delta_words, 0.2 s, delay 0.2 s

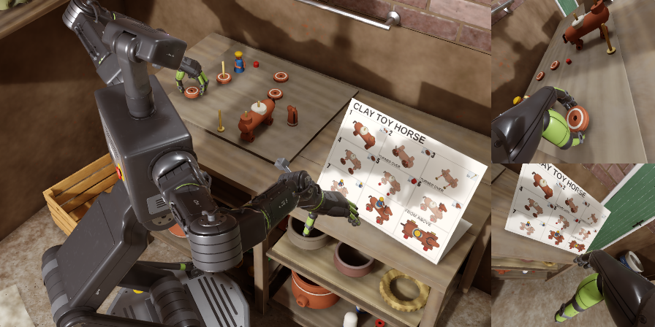R 168 1162 974, 0 100 0, 91 0 41, 96, tips 15 -12 123, 21 106 124, 4 106 125, -13 107 122, -28 104 102. L -231 1316 1731, 0 100 0, -100 0 10, 49, tips 15 -15 124, 24 -79 125, 6 -80 125, -10 -41 57, -22 -41 53. Base. Camera 1359, -2 70 72, 100 3 0

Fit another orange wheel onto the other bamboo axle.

R right 0 tipaway 0 L right 29 up 51 near 56 cw 9 close 15t501483497i499509499m500509498r500499498l500500499 B500500500
